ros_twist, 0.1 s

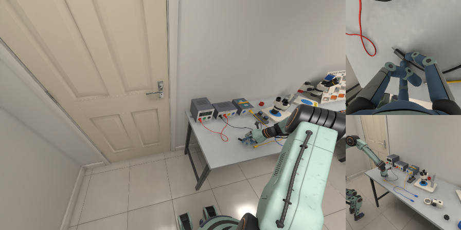R 402 -417 780, 37 31 -87, -67 -57 -49, 20, tips 0 27 98, 12 7 146, -12 7 147. Base. Camera 54 192 1498, 70 -16 -70, -22 -98 0

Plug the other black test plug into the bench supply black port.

twist: {linear: {x: 0.000, y: 0.000, z: -0.018}, angular: {x: 0.00, y: 0.00, z: 0.00}}
gripper: {position: 0.020}
thumb: {thumb_x: 0.000, thumb_y: 0.000, thumb_z: 0.000}
index: {index_x: 0.000, index_y: 0.000, index_z: 0.000}
middle: {middle_x: 0.000, middle_y: 0.000, middle_z: 0.000}
cmd_vel: {linear: {x: 0.000, y: 0.000}, angular: {z: 0.00}}
